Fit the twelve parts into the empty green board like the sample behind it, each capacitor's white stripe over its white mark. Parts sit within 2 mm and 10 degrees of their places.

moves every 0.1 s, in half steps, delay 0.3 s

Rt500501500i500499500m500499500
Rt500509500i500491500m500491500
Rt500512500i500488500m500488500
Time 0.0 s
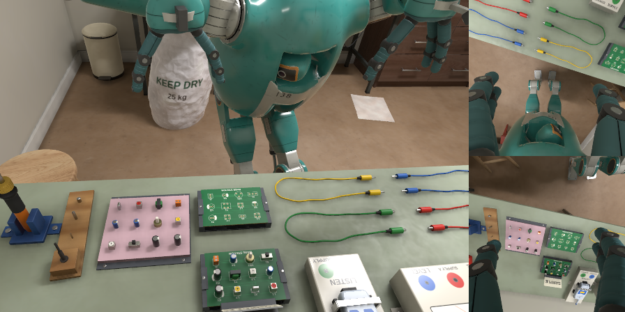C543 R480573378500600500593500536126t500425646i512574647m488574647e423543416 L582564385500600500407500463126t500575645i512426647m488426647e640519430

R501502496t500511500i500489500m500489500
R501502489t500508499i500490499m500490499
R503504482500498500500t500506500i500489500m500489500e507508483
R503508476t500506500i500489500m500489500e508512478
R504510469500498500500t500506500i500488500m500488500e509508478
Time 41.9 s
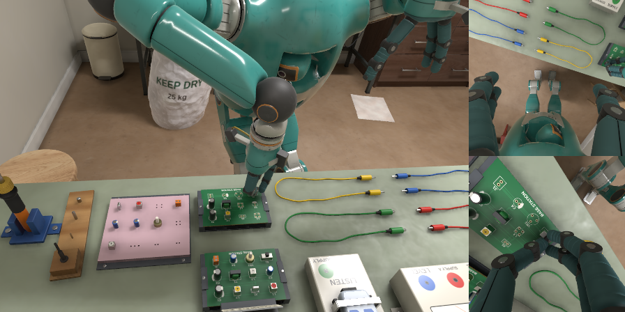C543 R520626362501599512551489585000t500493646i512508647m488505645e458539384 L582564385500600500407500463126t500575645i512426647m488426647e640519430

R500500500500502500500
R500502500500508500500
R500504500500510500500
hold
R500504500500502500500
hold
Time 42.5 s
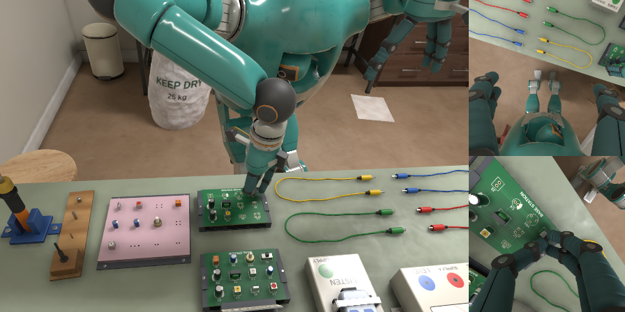C543 R520626362501599512554489584000t500493646i512508647m488505645e458539384 L582564385500600500407500463126t500575645i512426647m488426647e640519430

R500504500
R500504500
R500504500
R500504500
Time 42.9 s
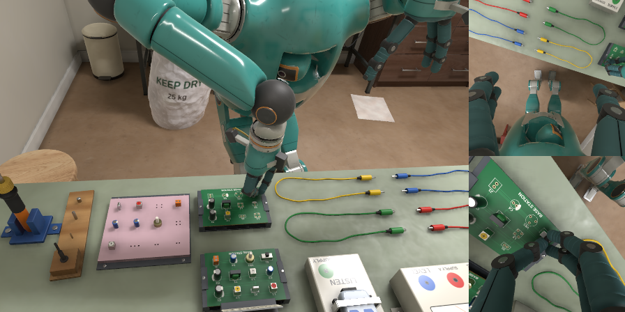C543 R520627362501599512555489583000t500493646i512508647m488505645e458540384 L582564384500600500407500463126t500575645i512426647m488426647e640519430

R500504500
hold
hold
R500500500500492500500t500503499i500494498
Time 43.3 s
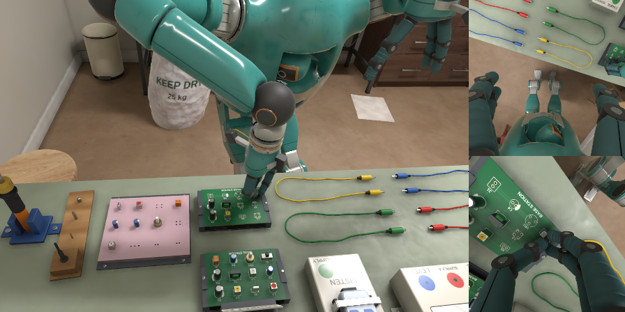C543 R520628362501599512555489583000t500493645i512508647m488505645e458540384 L582564385500600500407500463126t500575645i512426647m488426647e640519430

R500500500500486500500t500501499i500498499
R500500500500490500500t500499500i500501500m500501500
Rt500498500i500502500m500503500
Rt500497500i500503500m500504500
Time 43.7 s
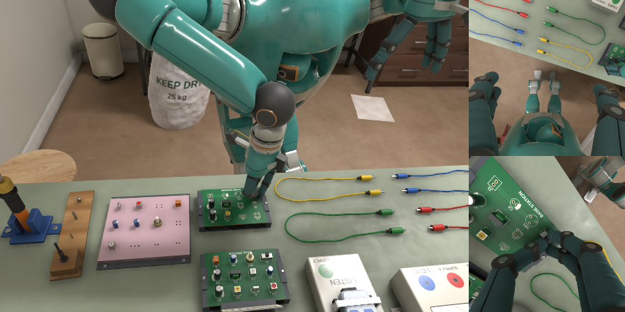C543 R520628362501599512552489585000t500493646i512508647m488505645e458540384 L582564385500600500407500463126t500575645i512426647m488426647e640519430

Rt500496500i500504500m500505500
R500496500t500494500i500504500m500506501
R500492500i500503499
R500486500i500501499m500504501
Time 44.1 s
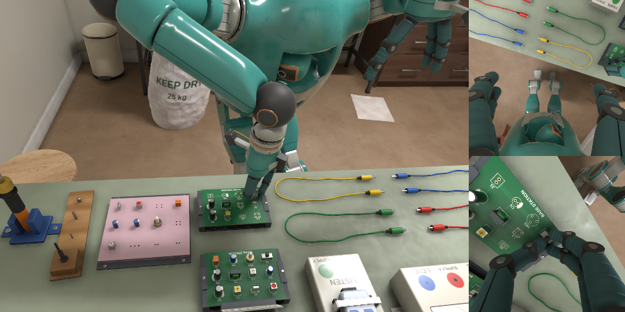C543 R520628362501599512550489586002t500490646i512511647m488507645e459540384 L582564385500600500407500463126t500575645i512426647m488426647e640519430

R497480499
R485478492500498500500
R466480482
R441484469498496501500
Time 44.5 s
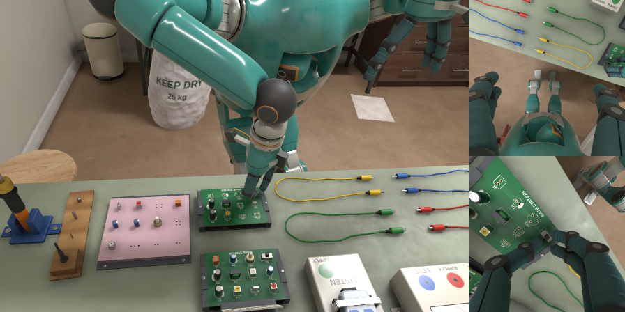C543 R520626362501599512550489586011t500485646i512514646m488513646e458539384 L582564384500600500407500463126t500575645i512426647m488426647e640519430

R419488460497494499500
R404494454497492499500
R397498450498492501500
R399498449498492501500e456522525
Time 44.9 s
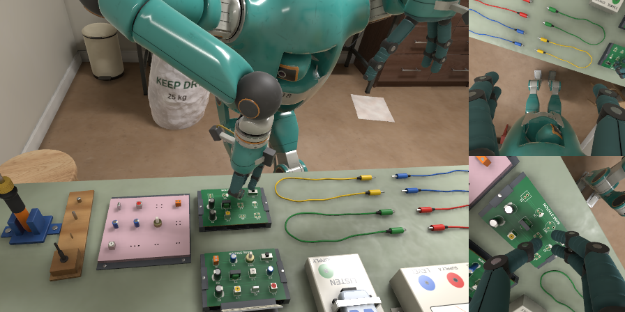C543 R511622357501599511548490587012t500485646i512514646m488513646e453539387 L582564384500600500407500463126t500575645i512426647m488426647e640519430

R398500448498492501500e461522523
R399500449498492501500
R399500449496492501500
R399504449496494499500
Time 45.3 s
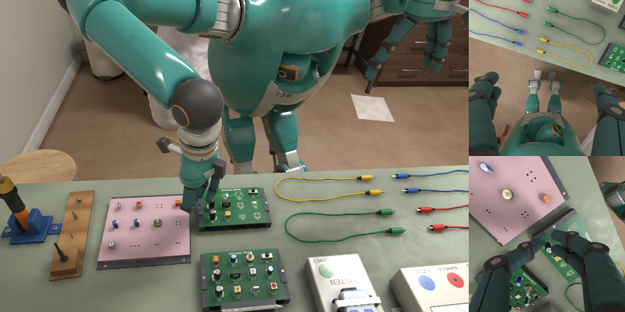C543 R489621347501599510542491590012t500485646i512514646m488513646e441543393 L582564385499600500407499463126t500575645i512426647m488426647e640519430

R401510451498494501500
R414516457498494501500
R434520465498494501500
R459522478498496501500
